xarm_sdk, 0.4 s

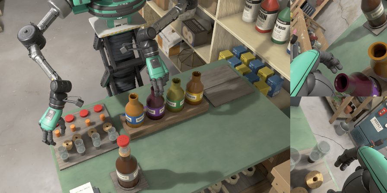R 551 -493 84, -1 -1 -100, 59 -81 0, 48, tips 15 15 124, 24 79 125, 6 78 125, -10 40 66, -22 39 60. L 585 -61 209, 0 6 -100, -100 9 1, 53, tips 15 -13 124, 24 -80 126, 7 -81 125, -10 -40 66, -22 -40 59. Base. Camera 1367 -437 1043, -65 27 -71, 41 91 -3
right.set_servo_cartesian([551.0, -493.5, 83.5, 180.0, 0.7, 35.8])
right.set_gripper_position(429)
right.move_thumb(15.1, 15.0, 123.9)
right.move_index(23.5, 78.5, 125.2)
right.move_middle(6.3, 78.5, 124.8)
right.move_ring(-9.8, 40.1, 66.3)
right.move_little(-21.5, 39.2, 60.0)
left.set_servo_cartesian([585.3, -61.5, 209.4, 179.6, 3.6, -95.4])
left.set_gripper_position(467)
left.move_thumb(15.3, -12.7, 124.5)
left.move_index(23.6, -80.4, 125.6)
left.move_middle(6.6, -80.6, 125.4)
left.move_ring(-9.7, -40.2, 66.1)
left.move_little(-21.8, -39.6, 59.2)
base.move(0.0, 0.0, 0.0)

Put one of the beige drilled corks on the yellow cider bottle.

right.set_servo_cartesian([556.0, -485.6, 83.6, 179.7, 1.1, 17.6])
right.set_gripper_position(430)
right.move_thumb(15.2, 14.7, 123.9)
right.move_index(23.3, 78.3, 125.3)
right.move_middle(6.3, 78.7, 124.8)
right.move_ring(-9.8, 40.9, 65.9)
right.move_little(-21.3, 39.2, 60.1)
left.set_servo_cartesian([574.8, 10.7, 240.5, 179.9, 2.9, -93.4])
left.set_gripper_position(466)
left.move_thumb(15.2, -12.8, 124.5)
left.move_index(23.5, -80.7, 125.6)
left.move_middle(6.7, -80.8, 125.5)
left.move_ring(-9.8, -39.9, 65.6)
left.move_little(-21.7, -39.6, 59.2)
